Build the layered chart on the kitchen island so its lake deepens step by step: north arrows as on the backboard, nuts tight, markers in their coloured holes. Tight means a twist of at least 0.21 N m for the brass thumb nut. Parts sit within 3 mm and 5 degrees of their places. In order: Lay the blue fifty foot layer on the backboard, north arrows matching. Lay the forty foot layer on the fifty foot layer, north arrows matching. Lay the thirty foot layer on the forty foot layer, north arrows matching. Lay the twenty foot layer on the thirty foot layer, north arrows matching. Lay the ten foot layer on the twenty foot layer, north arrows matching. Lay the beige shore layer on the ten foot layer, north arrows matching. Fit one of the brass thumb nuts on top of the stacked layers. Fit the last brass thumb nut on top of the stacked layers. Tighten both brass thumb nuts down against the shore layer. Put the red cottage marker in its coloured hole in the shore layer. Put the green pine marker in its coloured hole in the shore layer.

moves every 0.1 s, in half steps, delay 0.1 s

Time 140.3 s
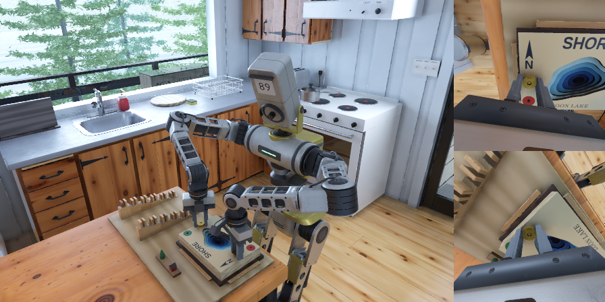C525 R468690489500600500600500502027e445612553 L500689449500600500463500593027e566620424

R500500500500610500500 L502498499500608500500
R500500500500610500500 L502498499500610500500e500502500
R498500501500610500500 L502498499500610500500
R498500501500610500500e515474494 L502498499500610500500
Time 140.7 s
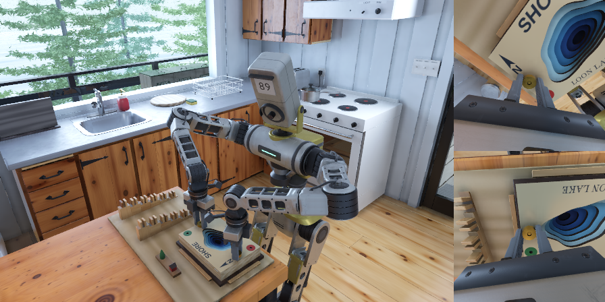C525 R468690489500600500570500428025e447608553 L500689449500600500543500590027e566622423

R498500501500610500500 L499498498500610500500
R498500501500610500500 L500500500500610500500
R498498501502610499500 L500500500500610500500e502504499
R500498500502612499500 L500500500502612499500
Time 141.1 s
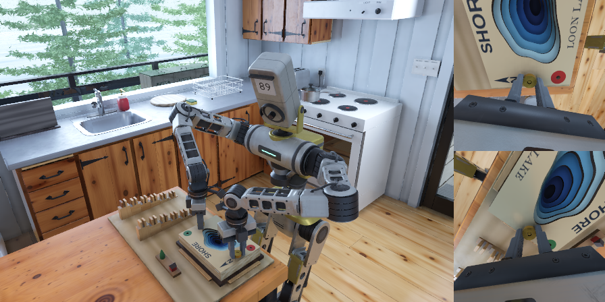C525 R468690488500600499496499400025e450603551 L500689449500600500595501530025e566624423

R500498500500612500500 L501500502502612499500
R500498500500604500500 L501500502500604500500
R500500500500566500500 L500500500500566500500
R499500498500524500500
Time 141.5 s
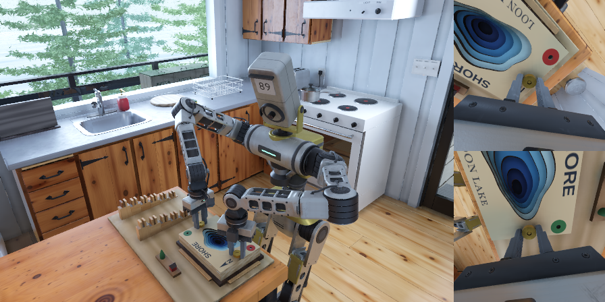C525 R467690489500600500425500434027e454598550 L500689449500600500588500452027e567625423

hold
hold
L502500499500530500500e503494500
L502500499500554500500
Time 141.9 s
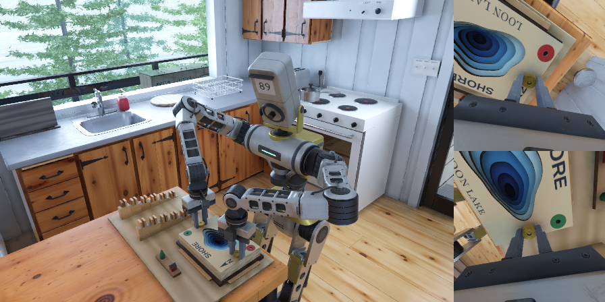C525 R467690489500600500419500442025e454598549 L500689449500600500582500443026e566625423

L500500500500540500500
hold
hold
hold
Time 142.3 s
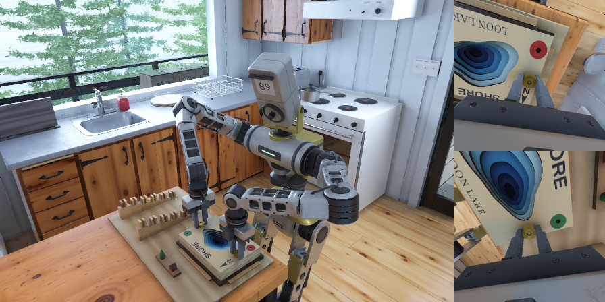C525 R467690489500600500419500442025e454598549 L500689449499600500566501425026e567625423

R500500497500500500515 L502500499500502500514
hold
hold
R501500502
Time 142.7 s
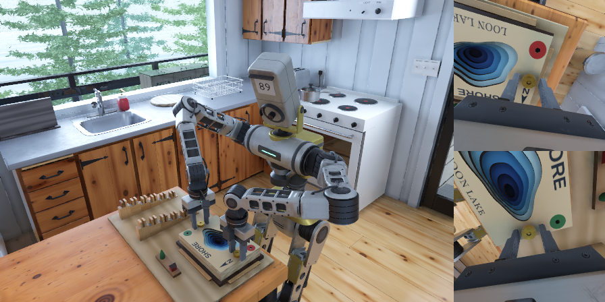C525 R467690488500600500418500442040e454598549 L500689449499600500565500424040e567625423

R501498502 L498498501
R500494500 L498494501
R500492500 L500492500
R498490501 L500490500
